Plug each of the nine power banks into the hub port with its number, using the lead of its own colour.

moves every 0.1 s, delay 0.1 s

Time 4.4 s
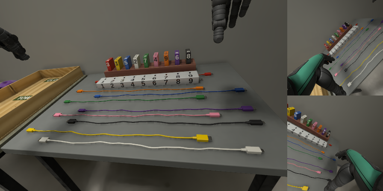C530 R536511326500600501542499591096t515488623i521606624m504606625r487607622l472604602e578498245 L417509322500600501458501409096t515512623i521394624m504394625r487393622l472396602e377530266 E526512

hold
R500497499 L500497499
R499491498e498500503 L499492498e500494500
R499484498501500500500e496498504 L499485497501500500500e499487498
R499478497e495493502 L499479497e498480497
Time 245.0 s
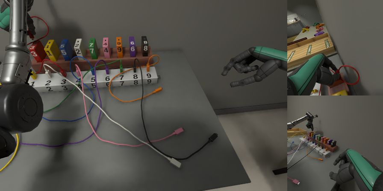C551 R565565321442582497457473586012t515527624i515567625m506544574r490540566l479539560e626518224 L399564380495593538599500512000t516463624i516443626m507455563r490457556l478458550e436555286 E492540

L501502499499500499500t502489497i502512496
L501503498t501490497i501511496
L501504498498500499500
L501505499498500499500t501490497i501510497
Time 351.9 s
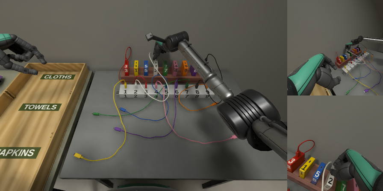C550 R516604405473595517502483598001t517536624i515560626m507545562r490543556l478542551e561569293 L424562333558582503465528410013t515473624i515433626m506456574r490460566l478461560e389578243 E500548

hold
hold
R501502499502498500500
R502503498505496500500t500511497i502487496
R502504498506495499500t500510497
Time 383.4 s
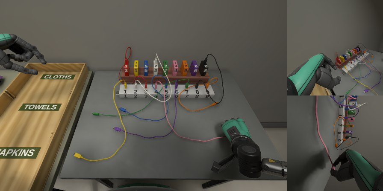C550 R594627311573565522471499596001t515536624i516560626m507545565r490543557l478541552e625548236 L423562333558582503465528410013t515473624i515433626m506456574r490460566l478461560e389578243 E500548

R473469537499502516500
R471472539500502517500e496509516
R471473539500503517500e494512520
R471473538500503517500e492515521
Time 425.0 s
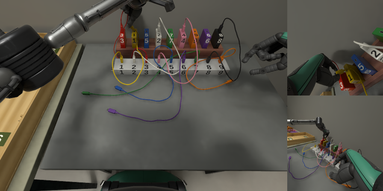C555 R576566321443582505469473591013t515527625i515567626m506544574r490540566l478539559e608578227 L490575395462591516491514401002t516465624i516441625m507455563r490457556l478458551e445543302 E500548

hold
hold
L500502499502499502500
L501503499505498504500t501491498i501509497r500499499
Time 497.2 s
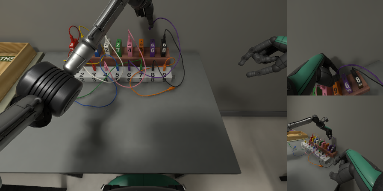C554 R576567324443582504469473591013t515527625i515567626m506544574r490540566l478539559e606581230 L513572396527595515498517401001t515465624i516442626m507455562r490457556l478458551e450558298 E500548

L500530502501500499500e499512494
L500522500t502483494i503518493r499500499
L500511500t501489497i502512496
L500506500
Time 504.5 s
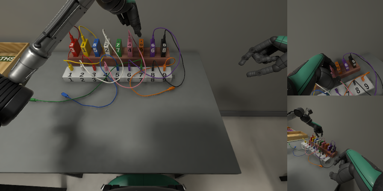C554 R576567324442582504469473591013t515527625i515567626m506544574r490540566l478539559e606581231 L496564365535593507496509401012t515472624i515434625m506457574r490460566l479461560e417562290 E500548

L461503458502507496500
L456503463502508496500
L451503469502508495500
L449502472502508495500e450490447
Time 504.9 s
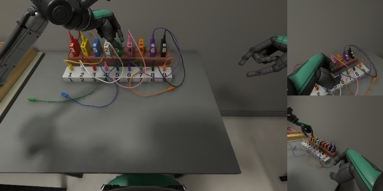C554 R576567324442582504469473591013t515527625i515567626m506544574r490540566l478539559e606581231 L481565351540591507488513402012t515472624i515434625m507457574r490460566l479461560e402566278 E500548

L448502474502508495500
L449502476502508496500
L456502479502507496500
L464501482502506497500e473464456
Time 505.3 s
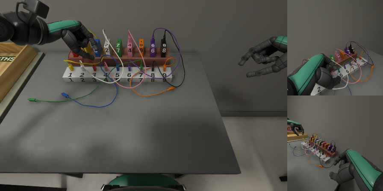C554 R576567324443582504469473591013t515527625i515567626m506544574r490540566l478539559e607581231 L458566341548588506478518404012t515472624i515434625m507457574r490460566l479461560e379557251 E500548

L469501485502505497500e478457462
L472500487501505497500e487471469
L475500488501505497500e498505474
L474501488501504497500e508533479
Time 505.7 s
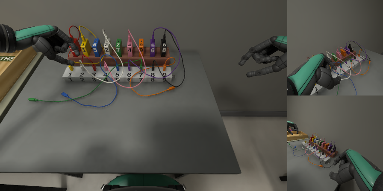C554 R576567324442582504469473591013t515527625i515567626m506544574r490540566l478539559e606581231 L446566336551586505474522406012t515472624i515434625m507457574r490460566l479461560e373545240 E500548

L472502487501504498500
L464501484501505497500
L457502480502506496500
L461502482502505496500
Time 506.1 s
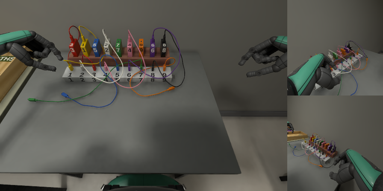C554 R576567324442582504469473591013t515527625i515567626m506544574r490540566l478539559e606581231 L431567329556583504469526409012t515472624i515434625m507457574r490460566l479461560e378562228 E500548

L473502487501504498500
L486501494
hold
L500500500
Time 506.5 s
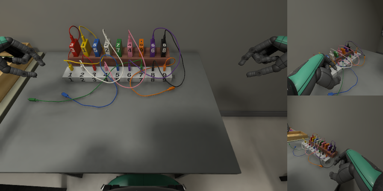C554 R576567324443582504469473591013t515527625i515567626m506544574r490540566l478539559e606581231 L423567326558581504466528410012t515472624i515434625m507457574r490460566l479461560e381566225 E500548

hold
R500500500
R500505500e500505500 L500505500e507516505
R500513501e500513501 L499514500e514535511
R500519501e500520502 L500519501e517545513
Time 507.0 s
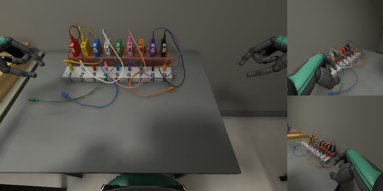C554 R576567324443582505468473591013t515527625i515567626m506544574r490540566l478539559e606581231 L423567325558582503466528410012t515472624i515434625m507457574r490460566l479461560e381568226 E500548

R500516501e500520502 L500516501e515539513
R500507500e500512502 L500507500e512527511
Le507513506
R500498498
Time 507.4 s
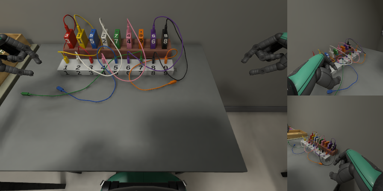C556 R576566321443582504469473591013t515527625i515567626m506544574r490540566l478539559e606580228 L423566322558582503466528410012t515472624i515434625m507457574r490460566l479461560e388576227 E500548

hold
hold
hold
L500500500 B500502494
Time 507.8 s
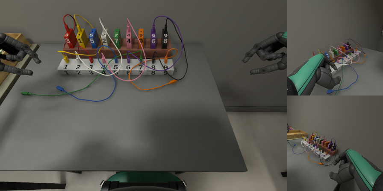C555 R576565320443582505469473591013t515527625i515567626m506544574r490540566l478539559e606580228 L423566322558582503466528410012t515472624i515434625m507457574r490460566l479461560e388577228 E500548

B499508480
B498515463
B497521447
B496525437
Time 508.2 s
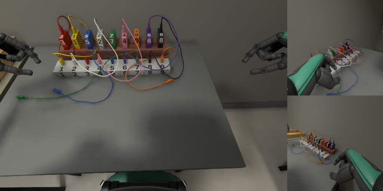C556 R576566320442582504469473591013t515527625i515567626m506544574r490540566l478539559e605580228 L423566322558582503466528410012t515472624i515434625m507457574r490460566l479461560e387577228 E500548

B496527431
B497527432
B498524438
L500500501 B498520449
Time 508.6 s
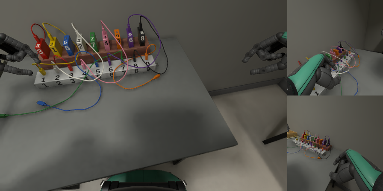C555 R576565321443582505469473591013t515527625i515567626m506544574r490540566l478539559e606580228 L423566322558582503466528410012t515472624i515434625m507457574r490460566l479461560e388577229 E500548

B498513464
R501500500 B499507482
hold
hold
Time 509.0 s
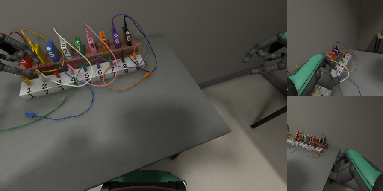C555 R576565320443582505469473591013t515527625i515567626m506544574r490540566l478539559e607580228 L423566322558581503466528410012t515472624i515434625m507457574r490460566l479461560e388577228 E500548

hold
hold
hold
L506501502500498499500t500498501i500503500
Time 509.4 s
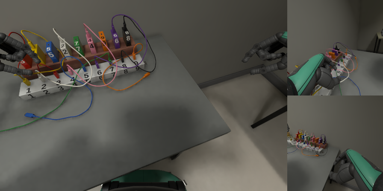C556 R576565320443582504469473591013t515527625i515567626m506544574r490540566l478539559e606580228 L423566322558582503466528410012t515472624i515434625m507457574r490460566l479461560e388577228 E500548

L515504506499494499500t500497500i500504499
L528507510497490498500t501486497i502515496m500500498r500499498l500500498
L537510514497486497500t500498500i500502500m499500500r500499500l501500500
L543511516497483497500t500490497i501509497m500500498r500500498l500500499
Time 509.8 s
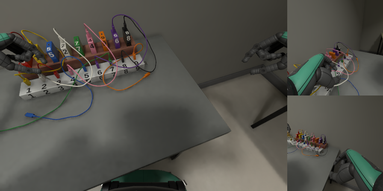C555 R576565320443582504469473591013t515527625i515567626m506544574r490540566l478539559e606580228 L431568325559580506475526407000t516465623i516443623m507457573r490460565l479461559e390578228 E500548

L545512517497482496500t499506502i499493502m500500501r500500501l500500501
L545511518497482496500e508509513
L545512518497482496500e514514520
L545511518497481496500e521518525
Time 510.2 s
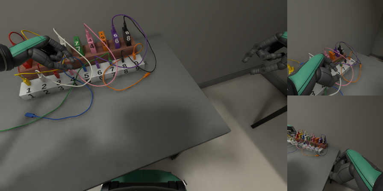C555 R576565320443582504468473591013t515527625i515567626m506544574r490540566l478539559e606580228 L448572332560578515497521402004t515467624i516439625m506457574r490460566l478461559e391580230 E500548

L545511518496481496500e530522528
L545511518496482496500e539524530
L545511517497482496500
L545512517497482497500
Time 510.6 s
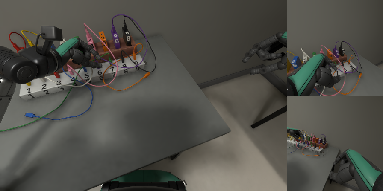C555 R576565321443582504468473591013t515527625i515567626m506544574r490540566l478539559e606580228 L467577339560576525522515404008t515470625i516437625m506457574r490460566l478461559e403589241 E500548

L545512518497482497500
L545515518496482496500
L543519517496482496500e549509519
L539526515497484497500e530501518
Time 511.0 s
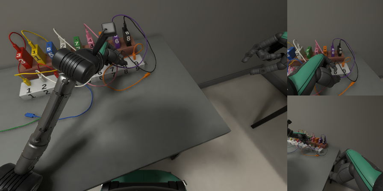C555 R576566321443582504469473591013t515527625i515567626m506544574r490540566l478539559e606580228 L486582346556575536546507412008t515470625i516437625m506457574r490460566l478461559e425596251 E500548

L533534513498486498500e514496518
L524541509498488498500e503495514
L516543506498491498500e500497508
L508534504499495499500e500499501
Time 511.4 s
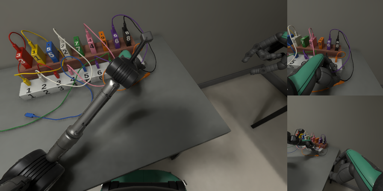C556 R576565320443582504469473591013t515527625i515567626m506544574r490540566l478539559e606580228 L502597352550575544565501424008t515470625i516437625m506457574r490460566l478461559e433595259 E500548

L504522502500498499500e502501497
L502511500500499499500e501502497
hold
hold
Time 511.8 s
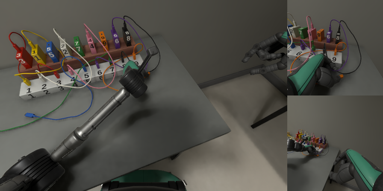C555 R576565320443582504469473591013t515527625i515567626m506544574r490540566l478539559e606580228 L503606353550574545567500426008t515470625i516437625m506457574r490460566l478461559e434596258 E500548

L500500500i499500500
hold
hold
Li500501500
Lt500500499
L500501500
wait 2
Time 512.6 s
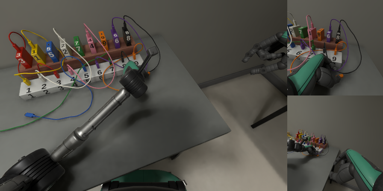C556 R576565320443582504469473591013t515527625i515567626m506544574r490540566l478539559e606580228 L503606353550574545567500426008t515470624i515437625m506457574r490460566l478461559e434596258 E500548

hold
L500492500
L500483500t499500501
L500469501e496491517
L501461499e495488523
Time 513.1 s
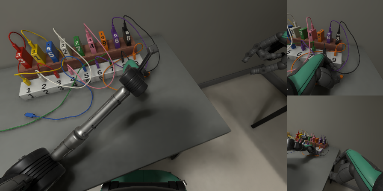C556 R576565320443582504469473591013t515527625i515567626m506544574r490540566l478539559e606580228 L503603353550574545567500426008t515470624i515437625m506457574r490460566l478461559e434595258 E500548

L504461493e500491518
L508471483e507497507
L513485472e507503497
L516500465e505507488
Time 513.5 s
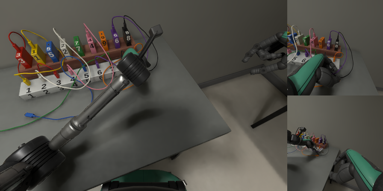C556 R576565320443582504469473591013t515527625i515567626m506544574r490540566l478539559e606580228 L505589349550574545567500426008t515470625i515437625m506457574r490460566l478461559e434592265 E500548

L512519471e499508482
L505532483e494508479
L498541494e493508477
L494540502
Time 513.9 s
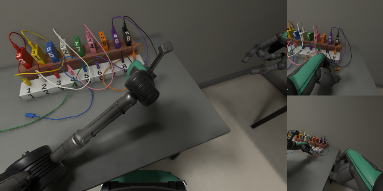C555 R576565321443582504469473591013t515527625i515567626m506544574r490540566l478539559e606580228 L509597338550574545567500426008t515470625i515437625m506457574r490460566l478461559e433596256 E500548

L493528511
L493516518
L494507523
L495503524
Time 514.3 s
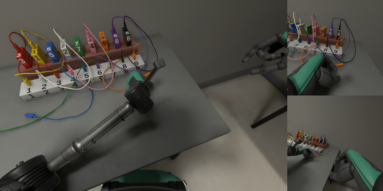C555 R576566321443582504469473591013t515527625i515567626m506544574r490540566l478539559e606580228 L507607342550574545567500426008t515470625i515437625m506457574r490460566l478461559e432597255 E500548

L495500521
L496500516
L498499509i500499500
L499500504
